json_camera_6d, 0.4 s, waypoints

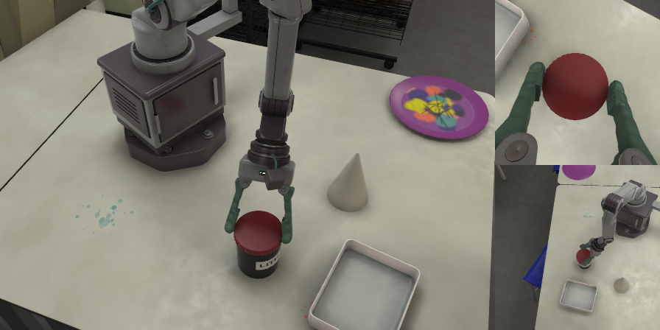R 19 108 820, -12 96 26, -98 -16 14, 82. Camera 782, 0 -67 -74
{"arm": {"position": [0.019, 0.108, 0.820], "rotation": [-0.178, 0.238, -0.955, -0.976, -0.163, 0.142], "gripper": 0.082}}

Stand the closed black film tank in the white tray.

{"arm": {"position": [0.032, 0.087, 0.789], "rotation": [-0.146, 0.254, -0.956, -0.985, -0.129, 0.116], "gripper": 0.072}}
